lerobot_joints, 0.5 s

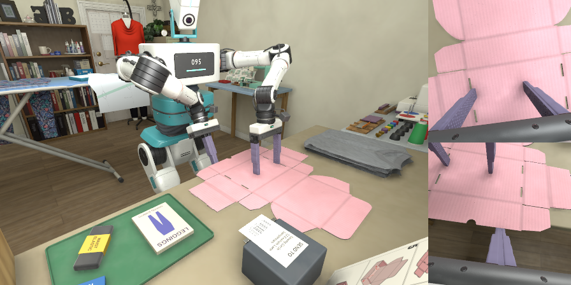R joints 93 16 -122 135 -135 84 -51, 345 -71 779, 49 0 -87, 1 -100 1, 0. L joints 98 12 -115 84 -87 65 -109, 514 38 796, 14 0 -99, 0 -100 0, 110. Torso joints 302. Base. Camera 944 -595 1213, -69 60 -40, 66 75 0
{"right_j1.pos": 93.1, "right_j2.pos": 15.6, "right_j3.pos": -122.1, "right_j4.pos": 134.9, "right_j5.pos": -135.2, "right_j6.pos": 83.7, "right_j7.pos": -51.2, "right_grip.pos": 0, "left_j1.pos": 97.9, "left_j2.pos": 12.2, "left_j3.pos": -114.9, "left_j4.pos": 83.6, "left_j5.pos": -86.9, "left_j6.pos": 65.3, "left_j7.pos": -109.5, "left_grip.pos": 86, "t1.pos": 301.5, "forward.pos": 0.0, "left.pos": 0.0, "turn_left.pos": 0.0}

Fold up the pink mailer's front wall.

{"right_j1.pos": 98.8, "right_j2.pos": 19.0, "right_j3.pos": -117.2, "right_j4.pos": 135.8, "right_j5.pos": -128.1, "right_j6.pos": 82.3, "right_j7.pos": -56.2, "right_grip.pos": 0, "left_j1.pos": 96.5, "left_j2.pos": 11.8, "left_j3.pos": -115.8, "left_j4.pos": 83.0, "left_j5.pos": -88.0, "left_j6.pos": 63.8, "left_j7.pos": -109.6, "left_grip.pos": 86, "t1.pos": 300.6, "forward.pos": 0.0, "left.pos": 0.0, "turn_left.pos": 0.0}
